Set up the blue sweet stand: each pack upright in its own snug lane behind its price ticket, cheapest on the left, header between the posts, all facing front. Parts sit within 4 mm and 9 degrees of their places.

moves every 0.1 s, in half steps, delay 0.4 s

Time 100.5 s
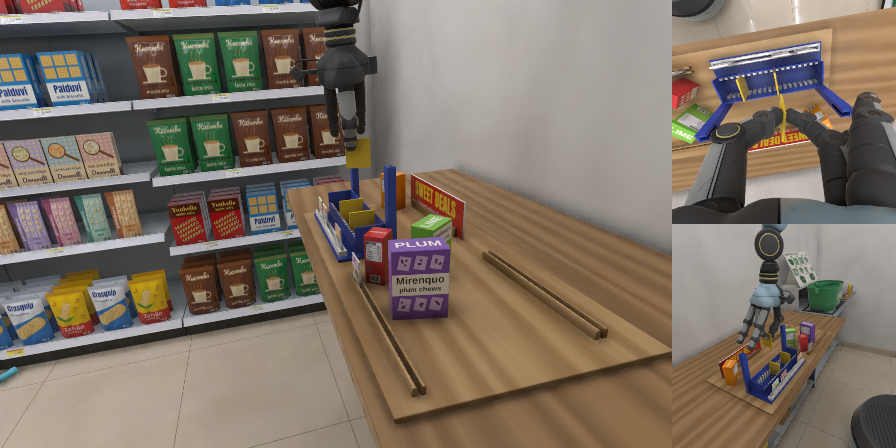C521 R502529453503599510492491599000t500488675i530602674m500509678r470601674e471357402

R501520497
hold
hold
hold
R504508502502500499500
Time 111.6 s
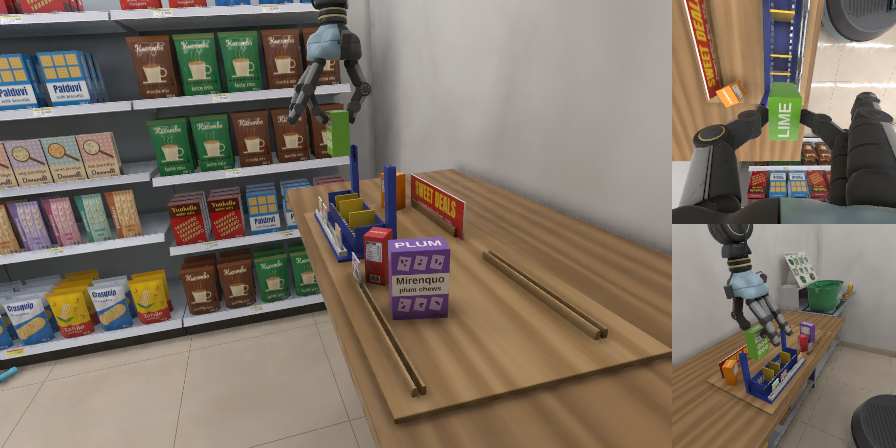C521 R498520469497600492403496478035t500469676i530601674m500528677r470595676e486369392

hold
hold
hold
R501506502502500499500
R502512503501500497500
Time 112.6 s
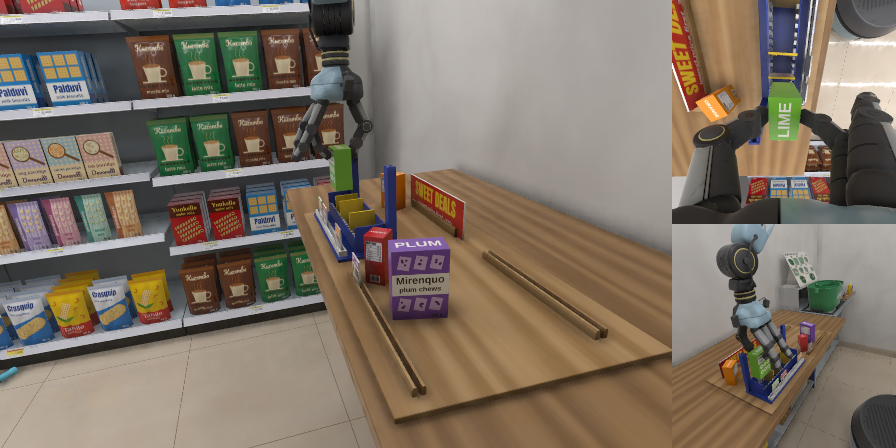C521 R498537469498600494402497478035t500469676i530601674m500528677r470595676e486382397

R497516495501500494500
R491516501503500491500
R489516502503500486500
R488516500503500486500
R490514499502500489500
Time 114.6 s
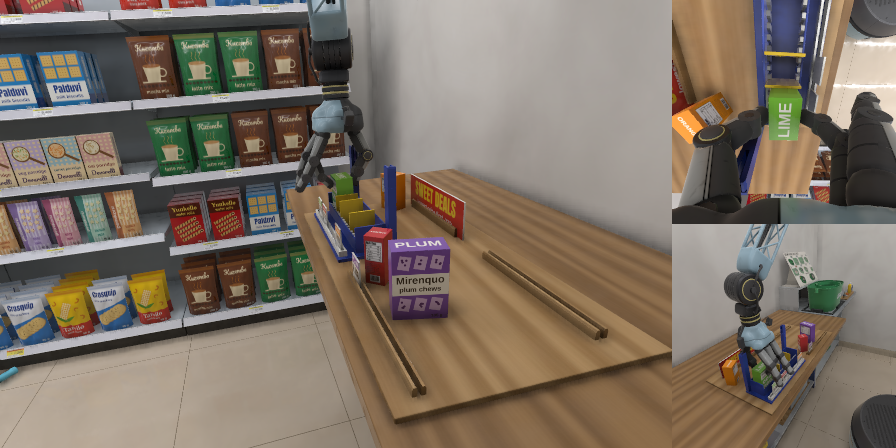C521 R498554468500600494402498478035t500469676i530601674m500528677r470595676e485396400

R500502500t500503499i500503498m500496499
Rt500501500i500501500m500500501
Rt500499500m500501500
Rt500499500
Rt500498500m500501499
Rt500498500m500501500r500502499
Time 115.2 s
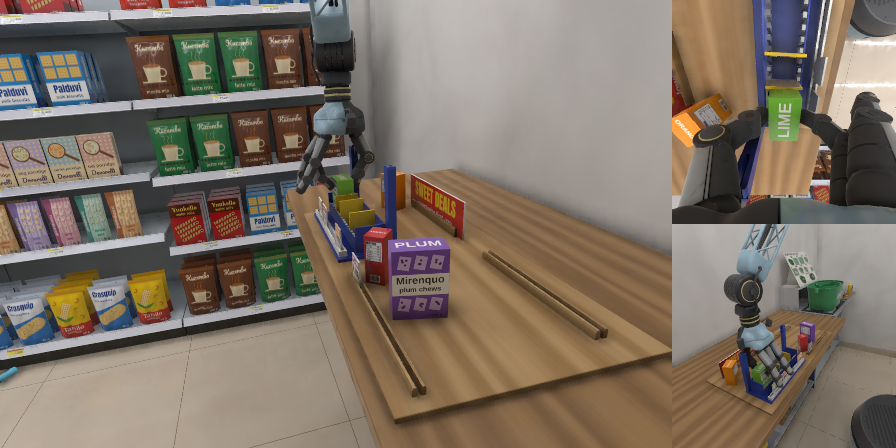C521 R499554468499600494402498478036t500469675i530601675m500528677r470595676e485397399

Rt500495500i500504498m500504500r500505497
Rt500496500
Ri500510493r500513493
Ri500508495r500518490
R500486500i500514490r500515491
R500464500i500509493m500501500r500513491
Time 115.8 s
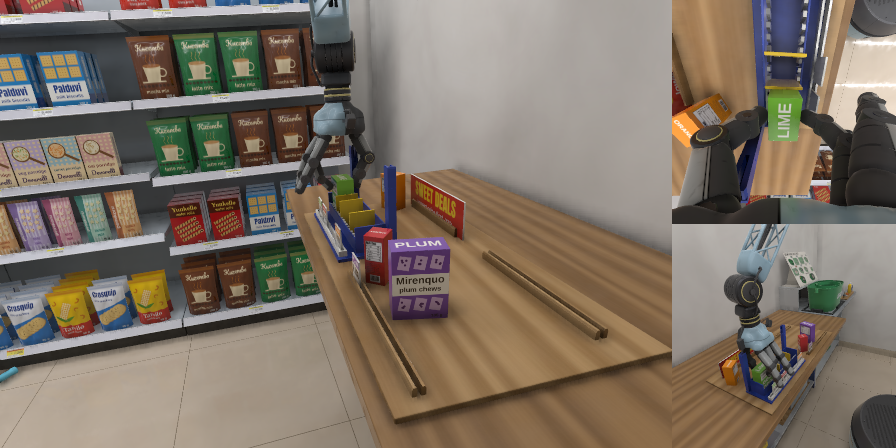C521 R498555468499600494402498478043t500465676i530605673m500532677r470598674e485397399

R502440489496496500500i500506495r500510492
R505428471489490502500i500505496e505438485
R509428444482482502500i500507494e503436486
R515434419474472500500i500506495r500502498
R518442398468466499500i500505496
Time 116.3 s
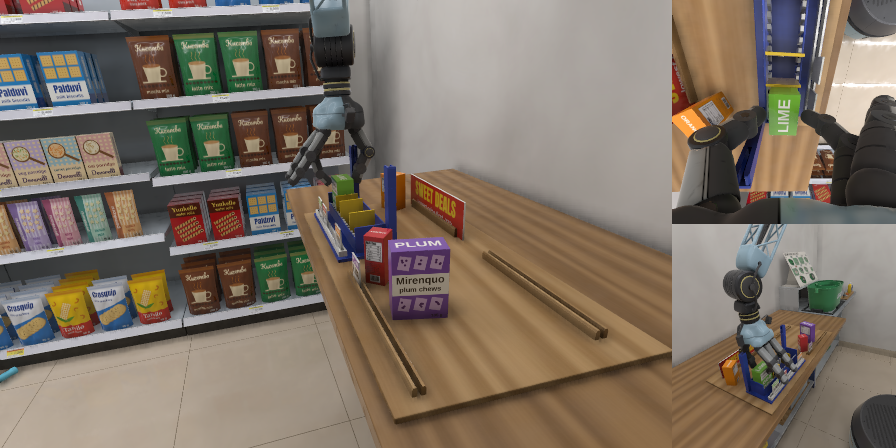C521 R499550468499600494402498478047t500463676i530615665m500534678r470619662e486394399

R518452388466462496500i500505496
R518464384467460490500i500505496
R517472382470460486500i500503497
R516480380472460482500
R516488378473458477500
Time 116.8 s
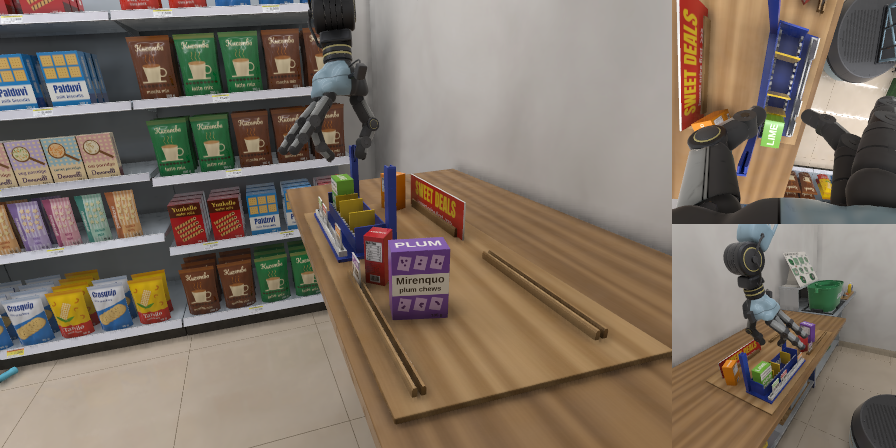C521 R502533449503597475410492458048t500463676i530620661m500534678r470624657e487378395

R515500376475458473500i500501499
R515512376479460468500
R513532384484464468500
R513552401488468470500
R508568428490476478500
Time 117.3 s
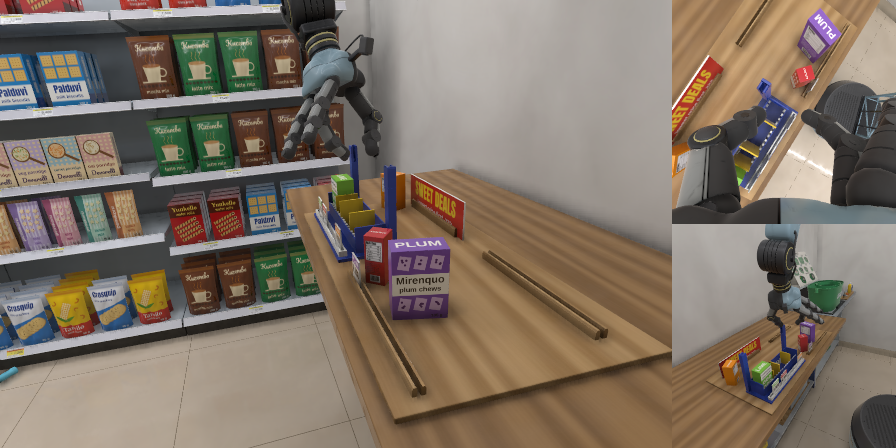C521 R507527418530586459429491430048t500463676i530624657m500534678r470624657e480364397

R505576456495486484500e468592549
R501572480496494491500
R500562493
R499544498
hold
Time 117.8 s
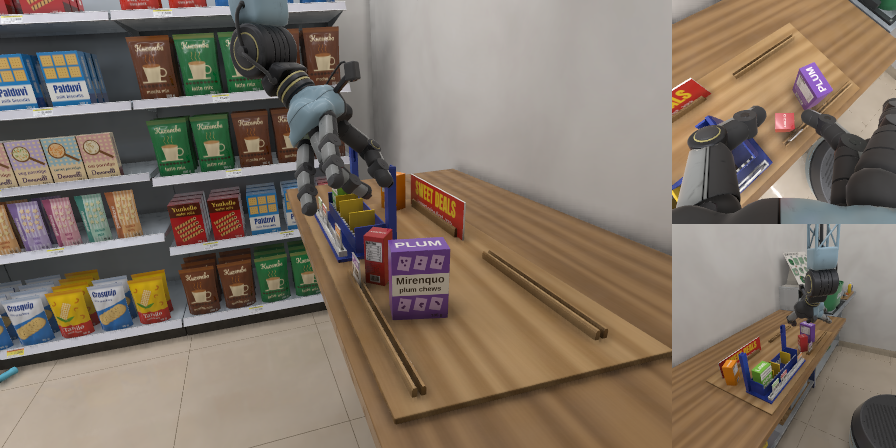C521 R510539394559572462449497414048t500463676i530624657m500534678r470624657e465372412

R499504498
hold
hold
R500514500500498500500t500496500m500504500
R500528500
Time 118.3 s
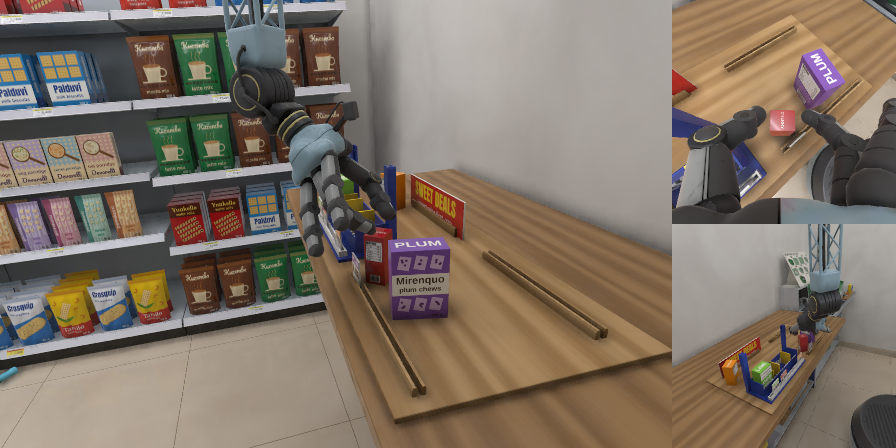C521 R511550393562569462450497413048t500463676i530624657m500534678r470624657e463387417

R500536500500498500500
R501532502
R500528500
R499522498
R499514498
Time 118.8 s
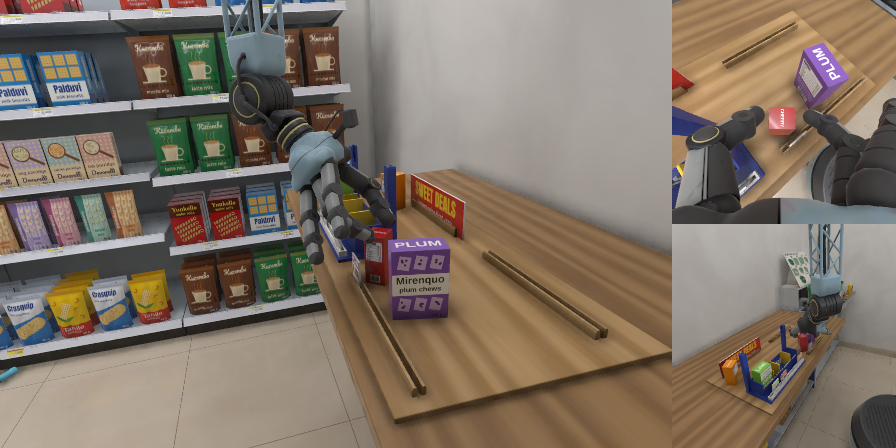C521 R510554392562569463451497413054t500461676i530624657m500537678r470624657e463390417

hold
hold
hold
Rt500503500m500497500
Rt500507500m500494500
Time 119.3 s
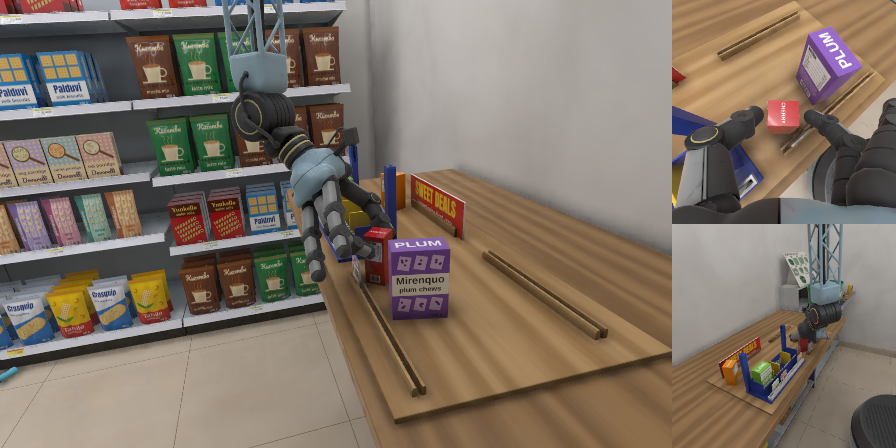C521 R511560392562569463451497413055t500460676i530624657m500538678r470624657e464396418

Rt500510500m500491500
Rt500507500m500494500
Rt500503500i500498502m500496500r500498502
Rt500505499i500493506m500492498r500493506
Rt500505499i500493506m500492498r500493506
Rt500506499i500492506m500492499r500492506
R500484500i500492506m500493499r500492506
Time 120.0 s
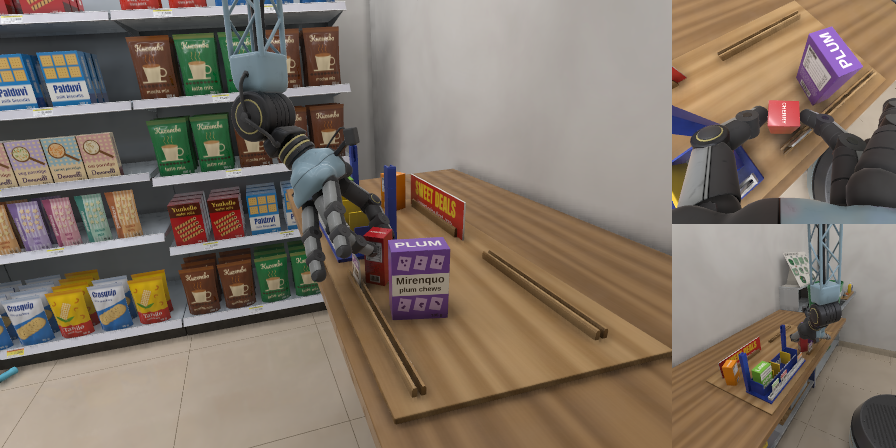C521 R511560392562569463451497413040t500468676i530624657m500531678r470624657e464396418

R500458500t500506499i500492506r500492506
R500430500i500492505m500492498r500492505
R499410498i500492505r500492505
R499396506500494500500i500492505m500491498r500492505e481398493
R498384516500482500500i500492505r500492505
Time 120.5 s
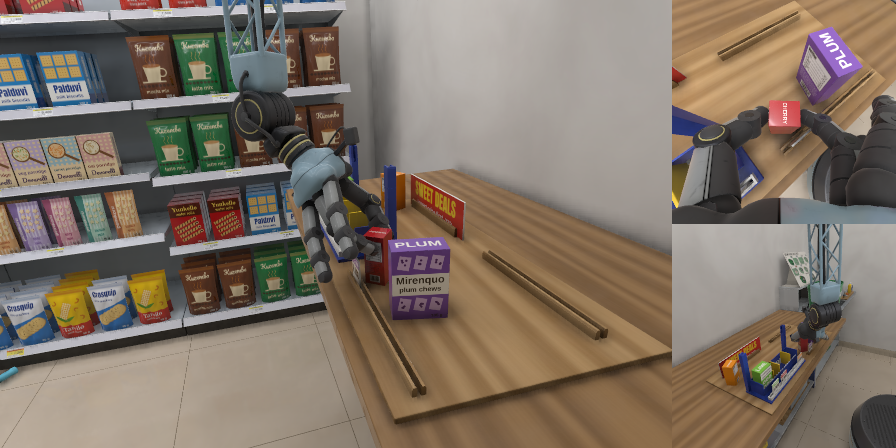C521 R511559392562569463451497413036t500469676i530615665m500528678r470615665e464395418

R495388529498466497500i500493504r500492504
R493410540498450494500
R491436549498438494500
R490454551500436496500m500492498r500497501
R490466551500436496500e518478479
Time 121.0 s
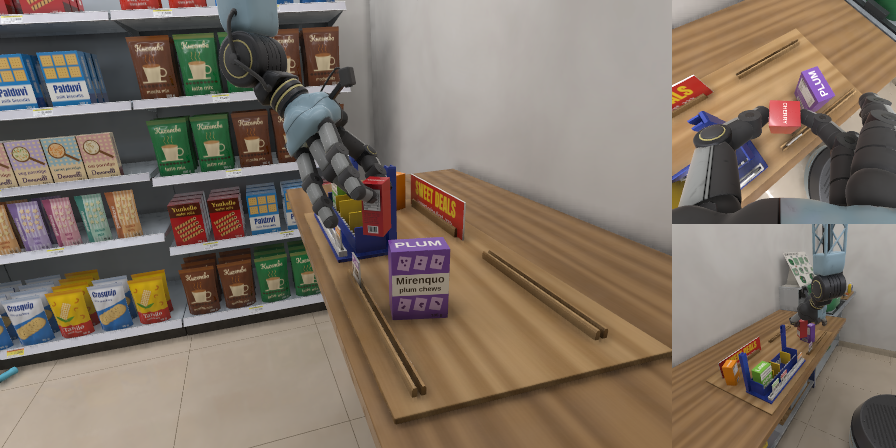C521 R510535394564570468457498410035t500469676i530603673m500528678r470603673e460371416

R491476553501434494500e563488454
R494482554503434493500e580496446
R496488553504434495500
R494492554505434497500
R492498555505432497500
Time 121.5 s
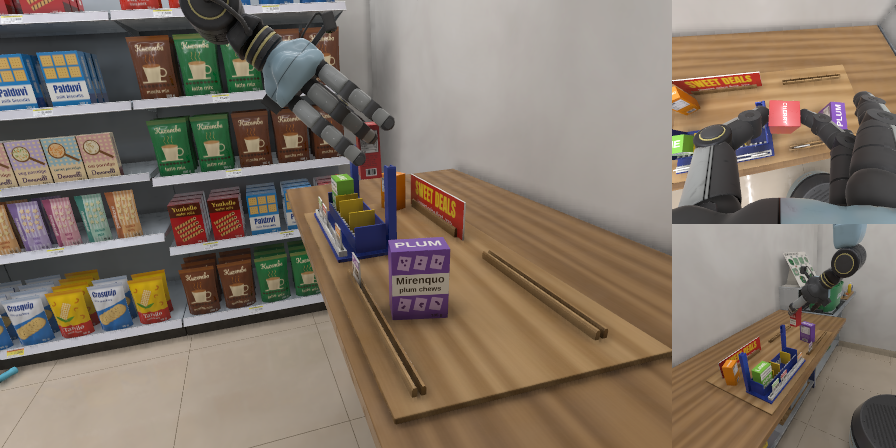C521 R508518407575567503507497400035t500469676i530598675m500528678r470595676e454357414

R496504553507434496500e541518476
R499508550507434496500e540522477
R498512552506436498500e540524477
R497516554506436498500
R499524553506436498500
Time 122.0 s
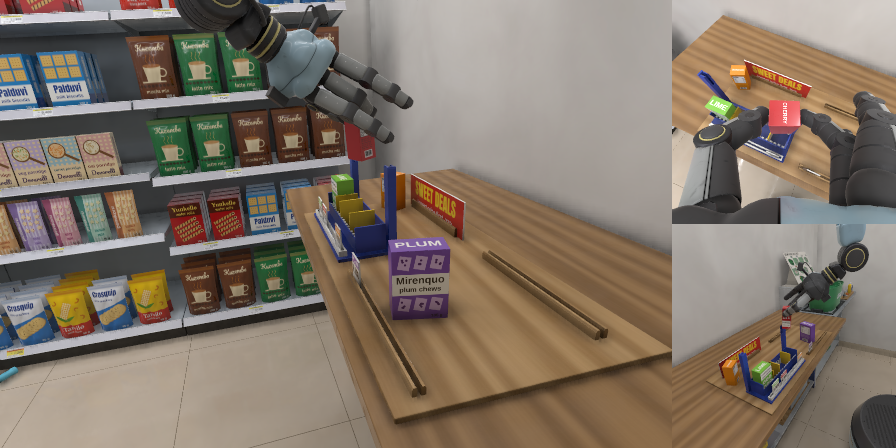C521 R506514422563563546561497421035t500469676i530598675m500528678r470595676e468356404

R502530551506436498500e540544481
R501540554506436501500e534558490
R500554552506438501500
R500566545504448500500
R502572532503460501500
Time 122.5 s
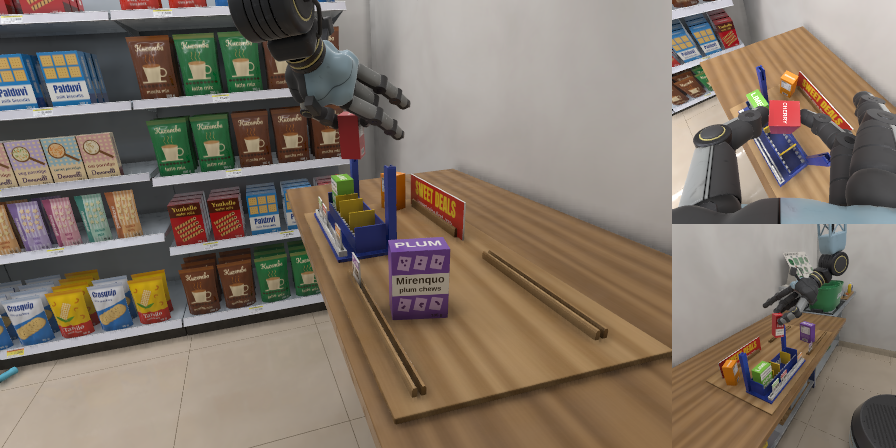C521 R504518437529559575594497466035t500469676i530598675m500528678r470595676e477362399

R502568518503476501500
R503556508502490499500
R501534502
R500512500500500500500
hold
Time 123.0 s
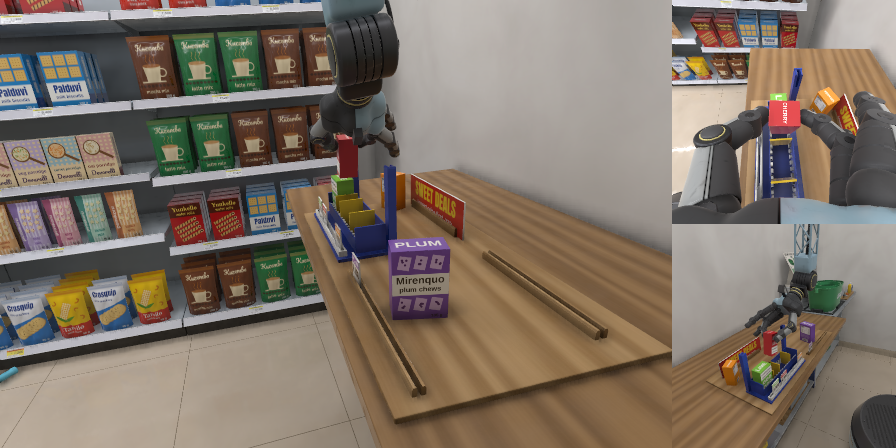C521 R503532449489556582599498514035t500469676i530598675m500528678r470595676e484380398

hold
R500506500501502497500e494504506
R498512501e492512510
R497514499501502497500e498512504
R500510500e503508498
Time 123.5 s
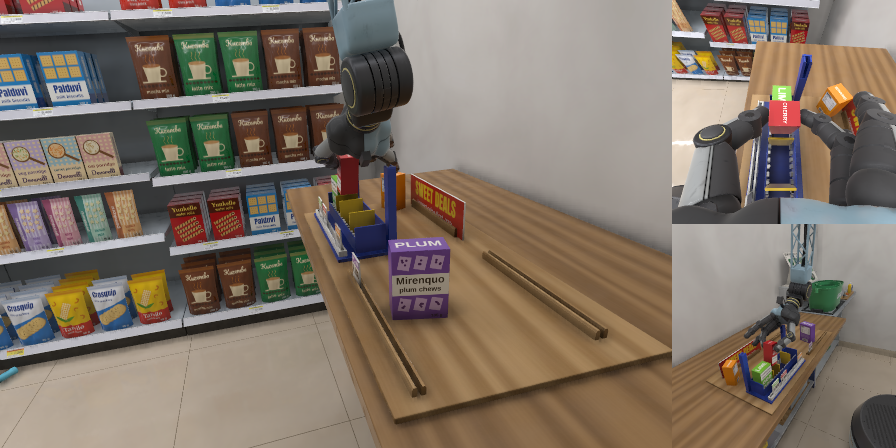C521 R503539450485555582598498519035t500469676i530598675m500528678r470595676e486389398

R503512493e503510498
R502510492
R497512495495500496500
R495512503492502491500
R491516513487502487500
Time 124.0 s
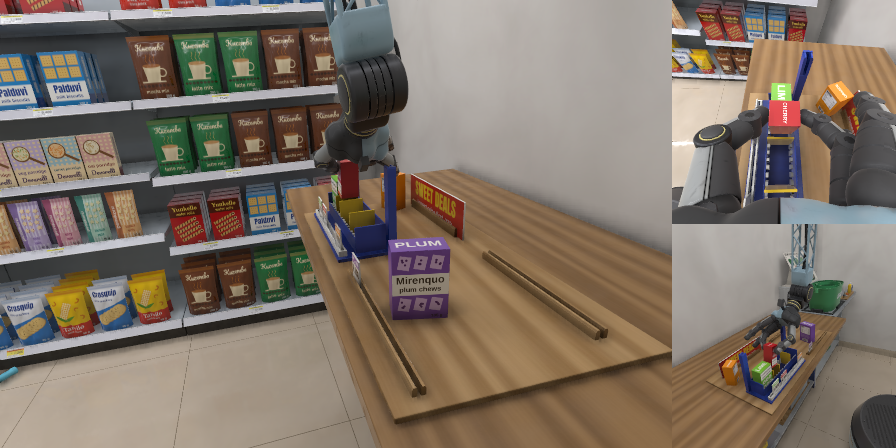C521 R503542450487556582598496518035t500469676i530598675m500528678r470595676e485391399

R488520515485502484500
R488520515484500482500
R489520509486500485500
R494516506492500491500
R497514502
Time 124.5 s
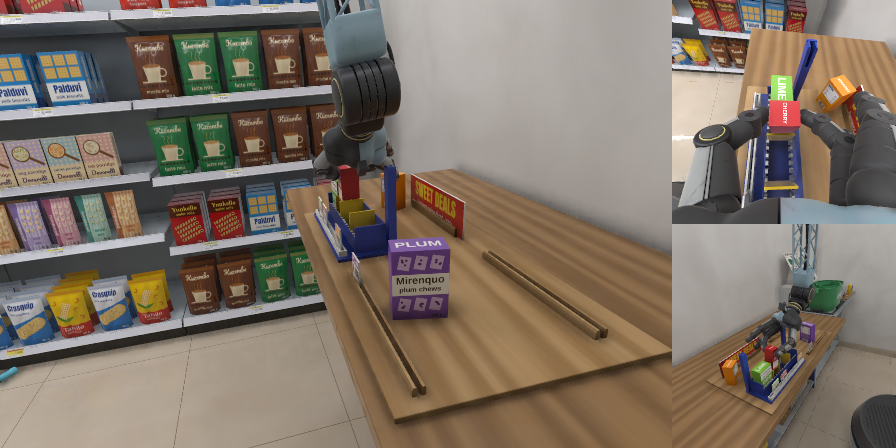C521 R502545450491560579598492517035t500469676i530598675m500528678r470595676e483391402

R496510498
R493510497
R499510498498502504500
R506514501498502508500
R512518504499500513500
